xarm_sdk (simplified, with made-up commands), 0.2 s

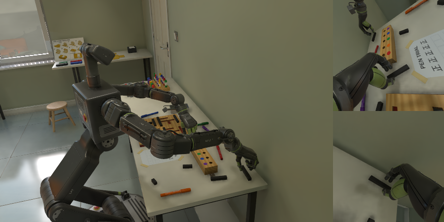R 489 -593 45, 2 0 -100, 91 -41 2, 27, tips 15 26 125, 24 67 125, 6 68 125, -10 40 66, -21 39 59. L 437 -203 46, -1 -2 -100, -3 100 -2, 26, tips 15 -26 125, 24 -68 126, 7 -67 125, -10 -40 66, -21 -39 59. Base. Camera -311 -1300 832, 45 79 -42, 85 -52 -7
right.set_servo_cartesian([488.7, -593.3, 45.0, 178.9, -0.3, 65.9])
right.set_gripper_position(237)
right.move_thumb(14.8, 25.7, 124.8)
right.move_index(24.2, 67.4, 125.3)
right.move_middle(5.9, 67.7, 125.1)
right.move_ring(-9.9, 40.4, 65.9)
right.move_little(-21.2, 38.8, 59.2)
left.set_servo_cartesian([436.7, -203.4, 45.7, -178.9, -0.3, -178.4])
left.set_gripper_position(234)
left.move_thumb(14.9, -26.1, 124.6)
left.move_index(23.8, -67.5, 125.6)
left.move_middle(6.7, -67.5, 124.9)
left.move_ring(-9.8, -40.0, 65.8)
left.move_little(-21.4, -39.4, 59.3)
base.move(0.0, 0.0, 0.0)

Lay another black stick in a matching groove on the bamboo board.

right.set_servo_cartesian([497.5, -587.8, 28.8, 178.8, -0.2, 65.8])
right.set_gripper_position(239)
right.move_thumb(14.9, 25.7, 124.8)
right.move_index(24.2, 67.5, 125.3)
right.move_middle(6.0, 67.3, 125.1)
right.move_ring(-9.9, 40.1, 65.4)
right.move_little(-21.0, 38.8, 59.3)
left.set_servo_cartesian([433.8, -207.6, 28.2, -178.7, -0.2, -178.4])
left.set_gripper_position(233)
left.move_thumb(14.8, -26.2, 124.6)
left.move_middle(6.6, -67.6, 124.9)
left.move_ring(-9.9, -40.2, 65.4)
left.move_little(-21.2, -39.5, 59.4)
base.move(0.1, 0.1, 0.0)
